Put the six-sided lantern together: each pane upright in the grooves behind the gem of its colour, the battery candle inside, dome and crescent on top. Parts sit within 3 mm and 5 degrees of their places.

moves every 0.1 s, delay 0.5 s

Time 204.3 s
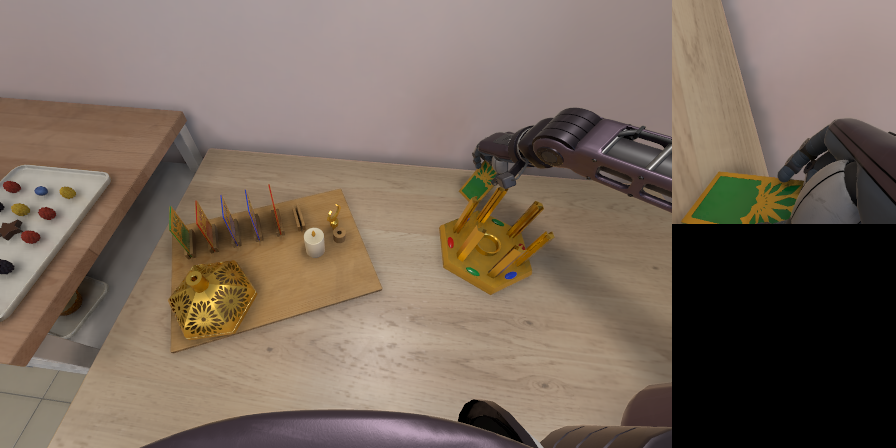C556 R577609355530595514460499592023t513514605i513564605m505537557r492535550l482534545e606552272 E500556

hold
R499500499
hold
hold
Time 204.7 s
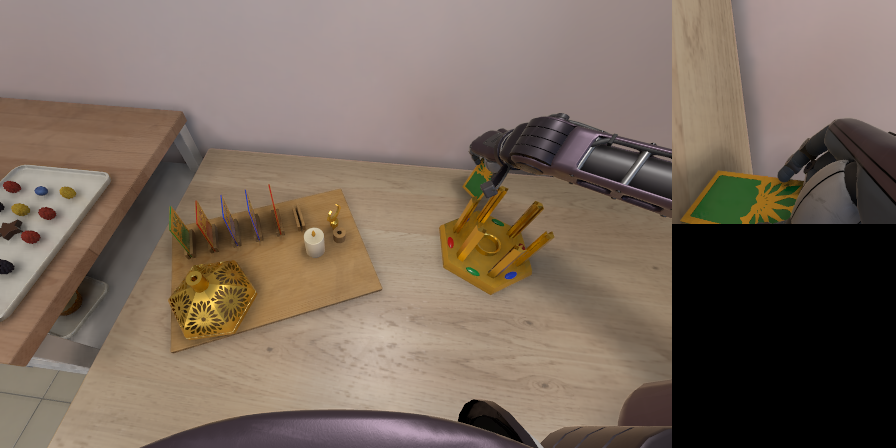C556 R576607356545587520460499592023t513514605i513564605m505537557r492535550l482534545e605553274 E500556

R499496499501500499500
R499492499502500497500
R498487499503500496500
R498484499504500495500
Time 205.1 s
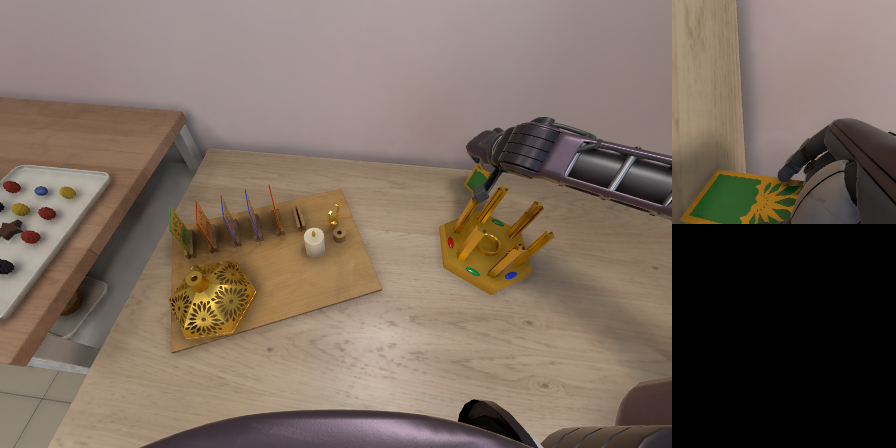C556 R575607356550584522460499592023t513514605i513564605m505537557r492535550l482534545e605553275 E500556

R499486499503500495500
R499490499502500496500
R499495500
hold
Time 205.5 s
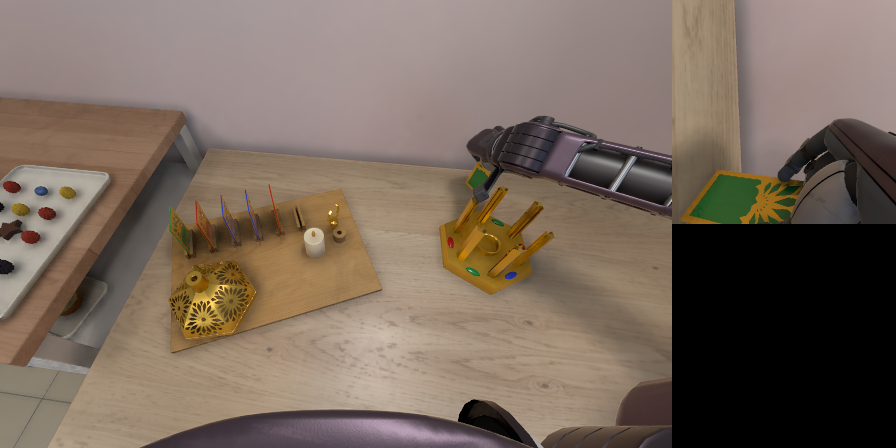C556 R575605356552582524460499592023t513514605i513564605m505537557r492535550l482534545e605553275 E500556

hold
hold
R499498499
R499492499e500491500
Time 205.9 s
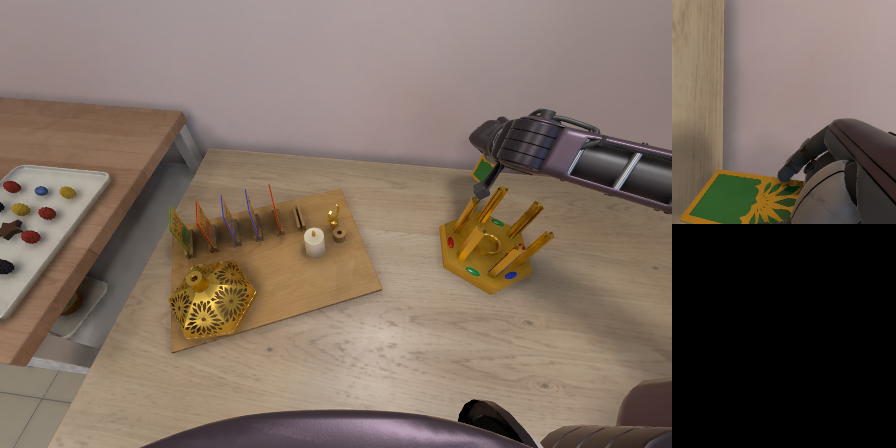C556 R575600356557577527460498592023t513514605i513564605m505537557r492535550l482534545e605552275 E500556

R499485499e500483500
R499479499e500479499
R499473499e501477499
R499474499e501478499
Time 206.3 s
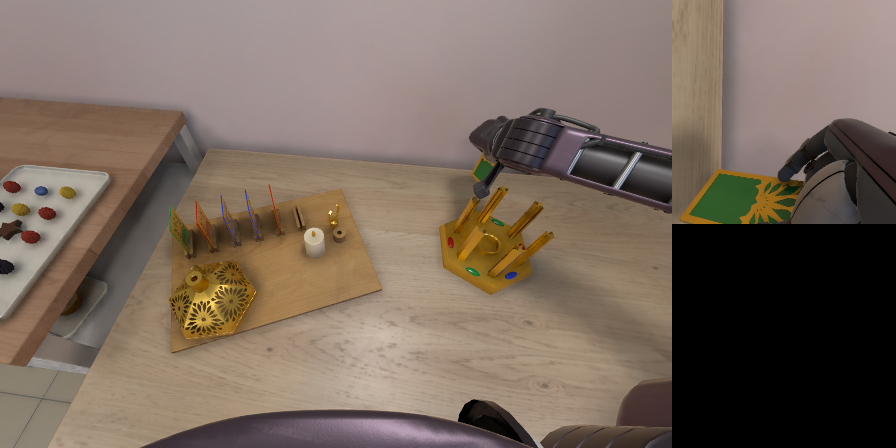C556 R575599356557577527460498592023t513514605i513564605m505537557r492535550l482534545e605552275 E500556

R499478500e500481499
R499482500e500483500
R499483500e500483500
R499483499e500483499
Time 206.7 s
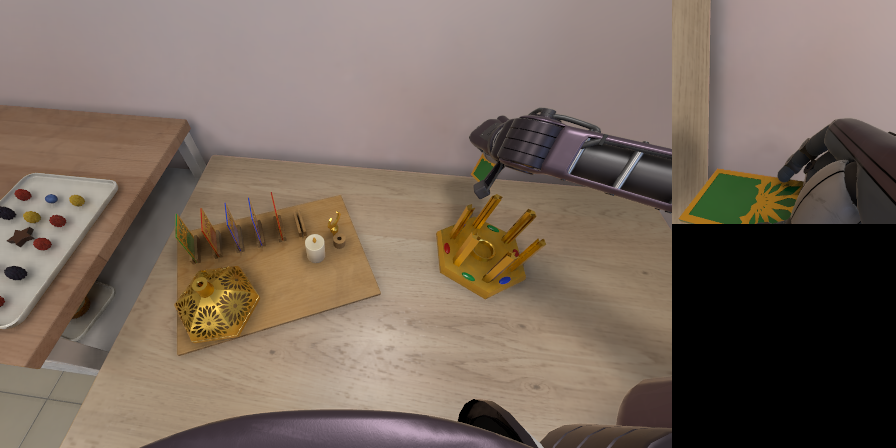C556 R575599356557577527460498591023t513514605i513564605m505537557r492535550l482534545e605551275 E500556

R499482499e500482499
R499479499e500480499
R499479499e500479499
R499482499e500480500
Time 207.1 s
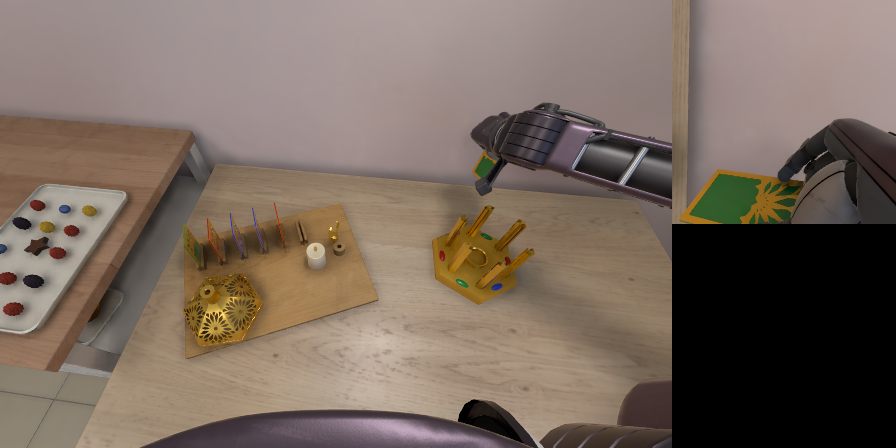C556 R575598356557577527460498592023t513514605i513564605m505537557r492535550l482534545e605552275 E500556

R499489500e500486500
Re500494500
hold
hold
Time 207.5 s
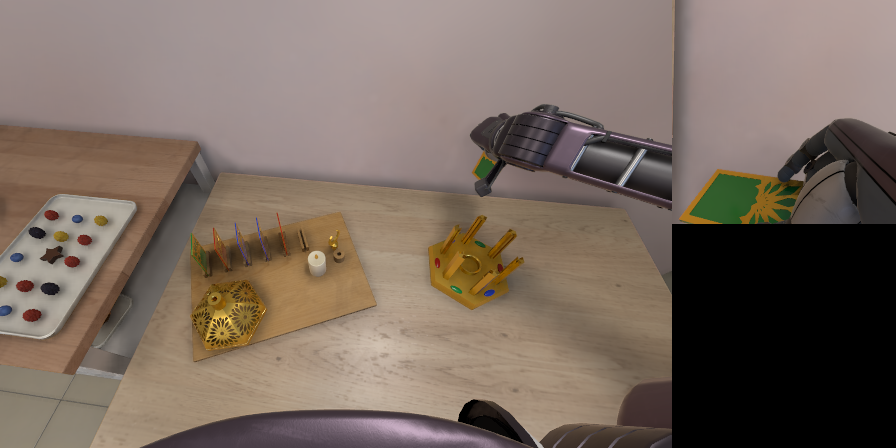C556 R575598356557577527460498591023t513514605i513564605m505537557r492535550l482534545e605552275 E500556

hold
hold
R499499499 B498502498
B492511491
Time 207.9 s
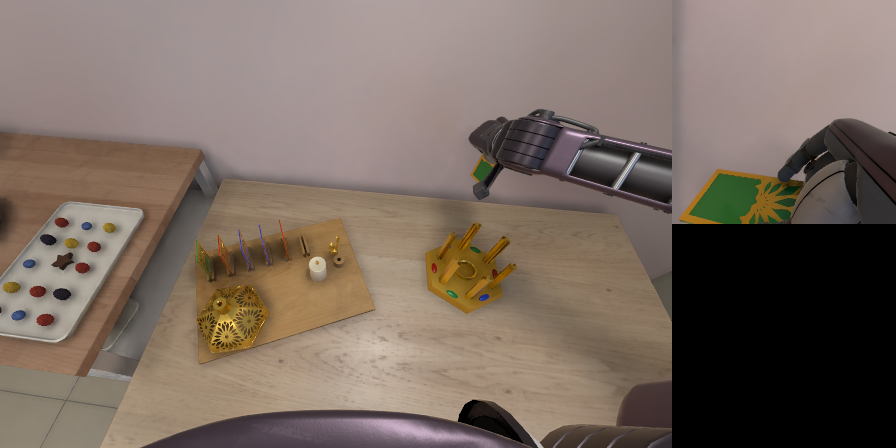C556 R575600356557577527460498592023t513514605i513564605m505537557r492535550l482534545e605552275 E500556

B482524481
B475534473
B473537470
B477531475
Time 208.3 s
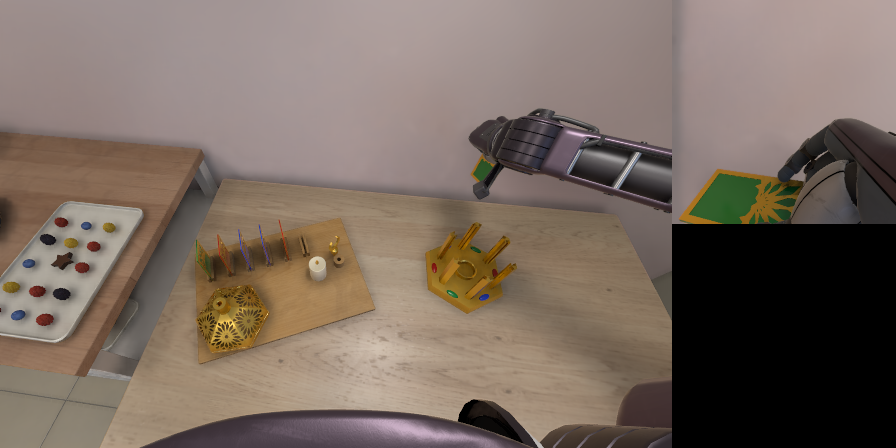C556 R575600356557577527460498591023t513514605i513564605m505537557r492535550l482534545e605552275 E500556

B485519484
hold
hold
hold
